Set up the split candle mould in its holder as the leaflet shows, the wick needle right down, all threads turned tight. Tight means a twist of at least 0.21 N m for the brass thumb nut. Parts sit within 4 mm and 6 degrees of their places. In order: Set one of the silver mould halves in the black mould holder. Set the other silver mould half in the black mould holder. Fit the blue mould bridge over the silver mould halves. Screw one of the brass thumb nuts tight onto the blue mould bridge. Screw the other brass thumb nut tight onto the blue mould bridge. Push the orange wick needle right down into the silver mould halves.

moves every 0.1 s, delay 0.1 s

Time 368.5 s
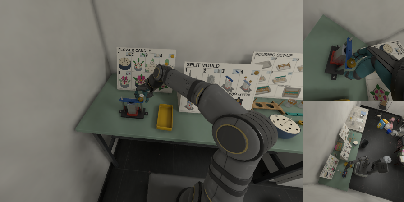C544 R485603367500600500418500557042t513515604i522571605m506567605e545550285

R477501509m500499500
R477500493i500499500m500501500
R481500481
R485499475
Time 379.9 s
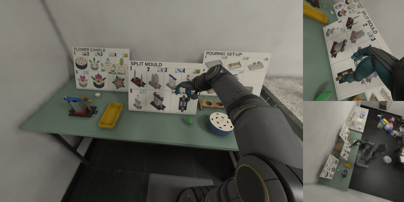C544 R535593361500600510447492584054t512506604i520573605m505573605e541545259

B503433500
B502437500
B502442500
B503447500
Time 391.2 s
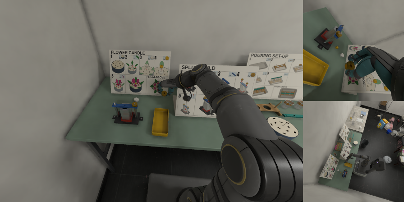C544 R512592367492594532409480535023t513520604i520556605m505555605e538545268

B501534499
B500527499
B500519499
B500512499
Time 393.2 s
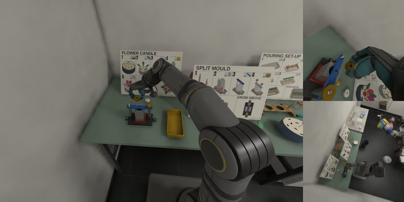C544 R474594359497600509403495525023t513520604i520556605m505555605e530549280

R479510496493498497500
R490508498
hold
hold
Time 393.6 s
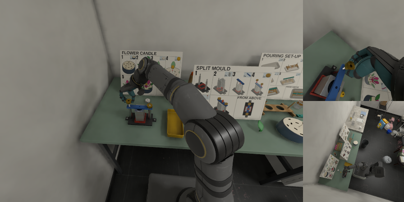C544 R466597357501600500403501523023t513520604i520556605m505555605e528551284

hold
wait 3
R501500501499499501500
R502500502497499503500
R502502503496499504500
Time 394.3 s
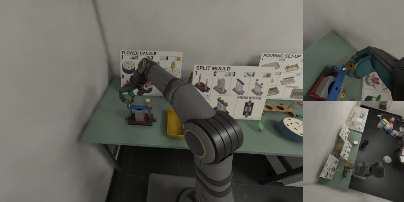C544 R466597357500600500403500523023t513520604i520556605m505555605e528551284

R502503502497500503500
R501504501
R501504500
R501505500
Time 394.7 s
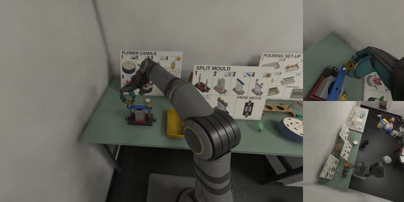C544 R466599357497600497403498522023t513520604i520556605m505555605e528551285

R501505500
R501506500
R501506500
R501505500
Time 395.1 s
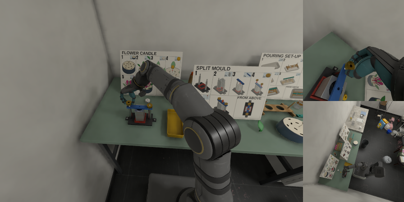C544 R466601357497600497403498522023t513520604i520556605m505555605e528551285

R501504500
R501503500
R501503500
hold
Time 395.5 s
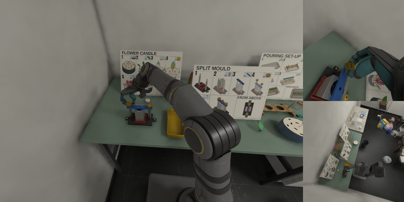C544 R466602357497600497403498522023t513520604i520556605m505555605e528551285

hold
R500501500502500498500t501509498i499493498m500497499
R499500500503500497500t500503500i500498500m500499500
R498500500503500497500t500499500i500501500m500501500
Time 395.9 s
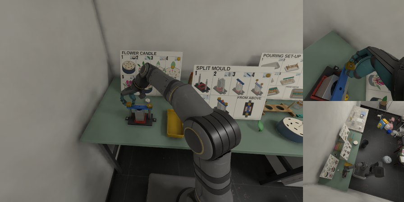C544 R466603357499600498403499522024t513519604i520556605m505555605e528551285

R498500500t500499500i500502500m500502500
R497500501t500499500i500503500m500503500
R496500501t500499500i500503500m500503500
R494500501t500496500i500507500m500507500
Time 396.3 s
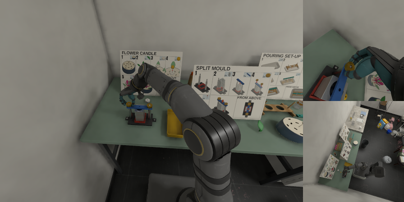C544 R465603357500600500403500522031t512515605i520558605m505558605e527551285

R494500501m500507500
R493500497t501499499
R492501493
R488500492
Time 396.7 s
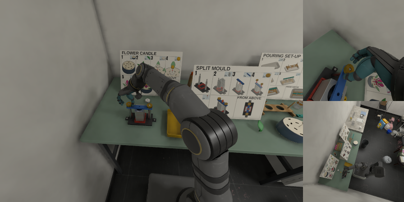C544 R463603356500600500403500522045t511507604i520564605m505564605e526552285

R485500494t503506500
R484500500t503509500
R486500506t501511500
R491500513t498513500
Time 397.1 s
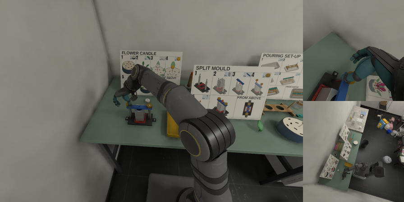C544 R458603355500600500403500522044t518508604i520564605m505565605e525552286

R496500516t495511500
R502500518t493509500
R508500517t491504500
R513501513t491500500
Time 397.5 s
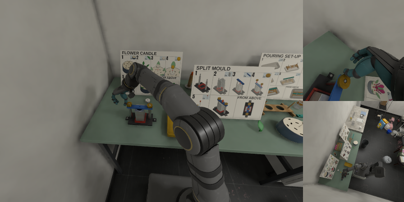C544 R457603360500600500403500522030t516522604i520564605m505565605e523555290

R517501508t492495500
R518501501t494492500
R517500495t497489501
R513500489t500487501
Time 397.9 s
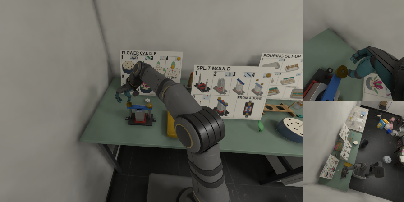C544 R462603361500600500403500522031t507521603i520564605m505565605e525554289

R508500486t503488501
R501500485t506491501
R495499485t508494501
R490499489t509499501
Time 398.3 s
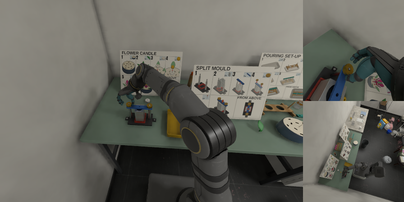C544 R463603357500600500403500522045t507507604i520564605m505565605e526552286

R486499494t508503500
R486500500t505506500
R486500506t503509500
R490500511t500512500
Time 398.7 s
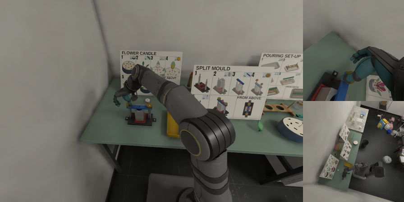C544 R458603356500600500403500522049t518503604i520564605m505565605e525552286

R495500515t497513500
R502500517t495511500
R508500517t491509500
R514500514t489503500
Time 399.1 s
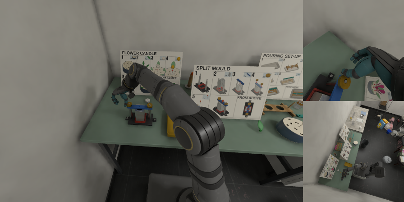C544 R457603360500600500403500523032t521520604i520564605m505565605e523555290

R517501508t489497500
R518501502t490492501
R517501495t493488501
R514501490t497485502
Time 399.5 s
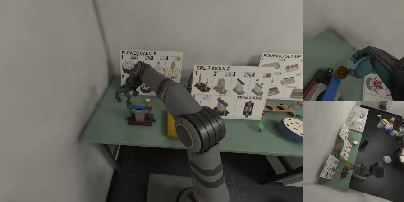C544 R462603361500600500403500522029t507523603i520564605m505565605e525554289

R509501486t501485501
R501500485t504487501
R495499485t507492501
R490499489t508497501
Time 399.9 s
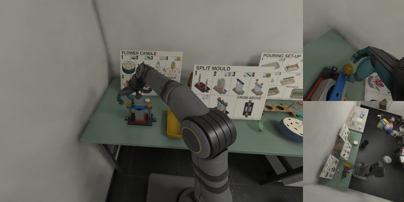C544 R463603357500600500403500522047t507505604i520564605m505565605e527552285

R487499494t508502501
R486500500t507506500
R486500506t505510500
R490500511t502512500
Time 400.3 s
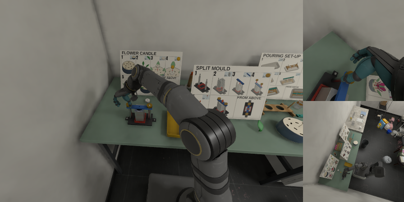C544 R458603356500600500403500522050t518502604i520564605m505565605e525552286

R495500515t497514500
R502500517t496513500
R508501518t491510499
R514501515t489505500
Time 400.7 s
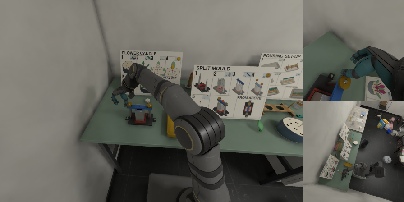C544 R457603360500600500403500523032t522519604i520564605m505565605e524555290

R517501509t490498500
R519501502t490494501
R518501496t493489501
R514501490t496485502
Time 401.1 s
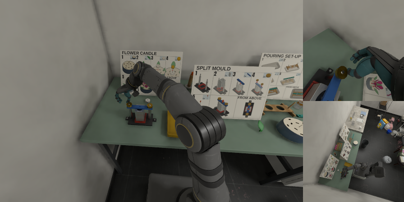C544 R462603361500600500403500522028t508524603i520564605m505565605e525554289

R509501487t500484502
R505500488t504487501
Rt507492501
Rt508497500
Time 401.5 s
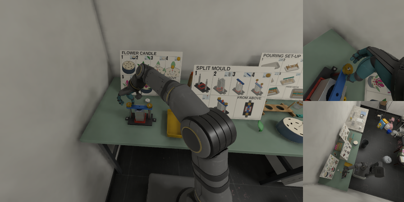C544 R464603358500600500402500522045t508507604i520564605m505565605e527552286

Rt507500500
R501500501t503504500
Rt501506500
Rt500506500
R499499495t500507500
